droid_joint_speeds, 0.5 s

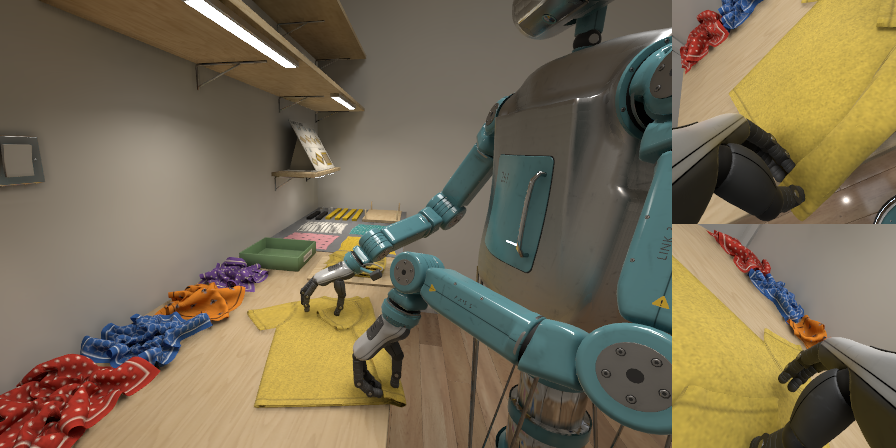R joints 22 32 -49 92 -2 -45 53, 496 -186 805, 19 2 -98, 98 10 19, 65, tips 15 6 124, 21 85 126, 4 85 125. L joints 17 19 -49 105 7 -88 56, 349 94 807, -31 -3 -95, -95 -8 31, 16, tips 15 -32 124, 21 -63 125, 4 -64 125. Torso joints 391. Base. Camera 408 623 1220, 6 -97 -22, -100 -7 1

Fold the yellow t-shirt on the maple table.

[0.01, 0.03, 0.01, 0.10, 0.04, -0.08, -0.02, 0.34, 0.000, 0.003, 0.000, 0.000, 0.000, 0.000, 0.000, 0.000, 0.000, 0.00, 0.00, 0.01, 0.04, 0.01, -0.04, 0.00, 0.72, 0.000, 0.000, 0.000, 0.000, 0.000, 0.000, 0.000, 0.000, 0.000, 0.000, 0.000, 0.000, 0.000]
